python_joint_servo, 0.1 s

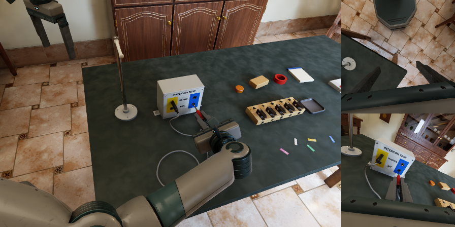R joints 31 58 -11 54 120 -70 82, 690 -606 47, 68 62 -38, 73 -62 29, 11. L joints 95 9 -84 87 -86 97 -102, 600 -50 159, 0 0 -100, 0 100 0, 128. Torso joints 586. Camera 189 -752 583, 61 32 -72, 51 -86 5
right.servo_j([0.536, 1.015, -0.186, 0.946, 2.086, -1.216, 1.437])
right.gripper.move(0.011)
left.servo_j([1.652, 0.153, -1.474, 1.512, -1.498, 1.685, -1.774])
left.gripper.move(0.128)
torso.move(0.586)

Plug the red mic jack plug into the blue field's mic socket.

right.servo_j([0.540, 1.010, -0.190, 0.953, 2.080, -1.208, 1.446])
right.gripper.move(0.000)
